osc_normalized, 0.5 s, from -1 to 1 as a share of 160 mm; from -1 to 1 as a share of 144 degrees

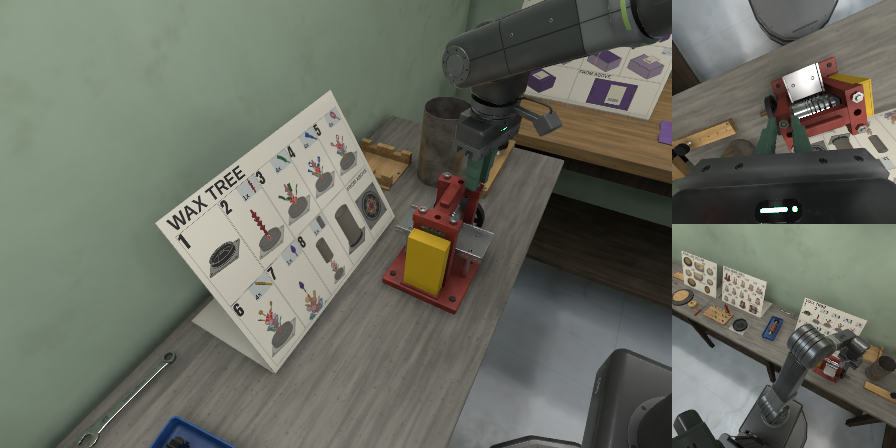R 444 -235 182, 0 0 -100, 28 96 0, 20. Camera 326 355 626, 42 -59 -69, -84 -54 -5

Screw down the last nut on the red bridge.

[-0.002, 0.000, 0.003, 0.000, -0.001, 0.433, 0.63]
